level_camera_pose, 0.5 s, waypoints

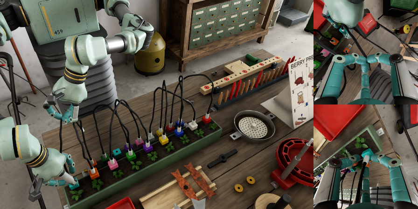R -279 673 356, 25 96 12, -81 14 58, 32, tips 0 -24 147, 21 12 146, -20 12 146. L -294 531 479, -40 89 -24, -88 -44 -16, 2, tips 0 12 132, 5 -4 132, -6 -5 131. Base. Camera 802, 0 70 72, 100 0 0
R430668339525596512419514558032t500500500i500500500m500500500 L427633370460589476412456484002t500500500i500500500m500500500 B500500500

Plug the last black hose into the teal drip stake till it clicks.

R416653334525596512420514558037t500497500i503501500m497501500 L426633370460589477412455481000t500493496i492505493m506505495 B500501500
